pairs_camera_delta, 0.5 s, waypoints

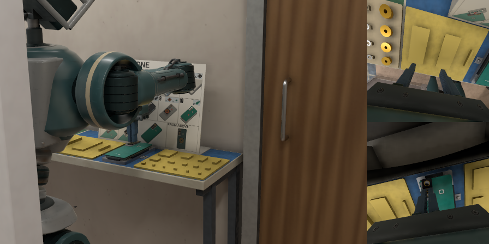R -175 56 1734, 1 97 25, 88 11 -47, 5. L -405 12 1743, 1 97 25, 87 12 -47, 60. Base. Camera 527, -1 -97 -25

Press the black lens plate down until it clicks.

R: position x=+0 y=+8 z=+2 rotation rx=+0.0 ry=+0.0 rz=+0.0 grip=+3 | L: position x=+0 y=+0 z=+0 rotation rx=+0.2 ry=+0.1 rz=-0.2 | base forward=+0 left=+0 turn_left=+0.0
